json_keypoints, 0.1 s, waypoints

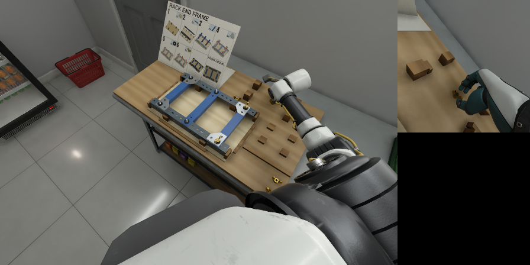R 435 -627 66, 0 0 -100, 73 -68 0, 20, tips 15 29 124, 24 64 125, 6 65 125, -9 40 65, -21 39 59. Base. Head -26 57. Camera 54 -37 709, 48 -23 -84, -44 -90 0
{"arm": {"points": [435.7, -626.7, 185.8, 420.6, -612.9, 65.8, 450.2, -640.6, 65.8], "thumb": [15.4, 29.1, 124.4], "index": [23.7, 64.4, 125.4], "middle": [6.2, 64.8, 125.4], "ring": [-9.5, 40.0, 65.4], "little": [-21.1, 39.3, 59.2]}, "base": [0.0, 0.0, 0.000], "head": [-0.451, 1.001]}

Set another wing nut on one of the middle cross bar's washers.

{"arm": {"points": [438.5, -627.4, 181.7, 423.6, -614.4, 61.7, 452.9, -641.6, 61.7], "thumb": [16.2, 29.3, 124.2], "middle": [6.6, 64.9, 125.7], "ring": [-9.6, 40.2, 64.7], "little": [-20.6, 39.6, 58.9]}, "base": [-0.1, 0.1, 0.000], "head": [-0.451, 0.997]}
